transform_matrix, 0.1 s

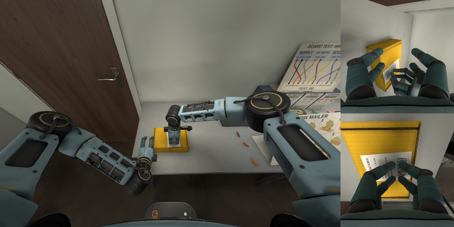R 463 -19 862, 1 0 -100, -100 -2 -1, 5, tips 19 -11 132, 19 10 131, -19 9 131, -19 -11 132. L 406 109 909, 85 2 -53, 53 1 85, 57, tips 18 37 131, 19 -37 131, -19 -37 131, -19 37 131. Base. Head 0 48. Camera 134 1 1458, 67 0 -75, 0 -100 0
right matrix: 0.016 -1.000 0.009 0.463 -1.000 -0.016 -0.003 -0.019 0.004 -0.009 -1.000 0.862; gripper: 0.005; thumb: 0.019 -0.011 0.132; index: 0.019 0.010 0.131; middle: -0.019 0.009 0.131; ring: -0.019 -0.011 0.132
left matrix: -0.021 0.530 0.848 0.406 1.000 0.012 0.017 0.109 -0.001 0.848 -0.530 0.909; gripper: 0.057; thumb: 0.018 0.037 0.131; index: 0.019 -0.037 0.131; middle: -0.019 -0.037 0.131; ring: -0.019 0.037 0.131
base: 0.000 0.000 0.000
head: 0.002 0.839

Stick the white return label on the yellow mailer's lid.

right matrix: 0.017 -1.000 0.004 0.449 -1.000 -0.017 -0.004 -0.020 0.004 -0.004 -1.000 0.850; gripper: 0.004; thumb: 0.019 -0.010 0.131; ring: -0.019 -0.010 0.132
left matrix: -0.021 0.530 0.848 0.405 1.000 0.011 0.018 0.109 0.000 0.848 -0.530 0.909; gripper: 0.058; ring: -0.019 0.038 0.131
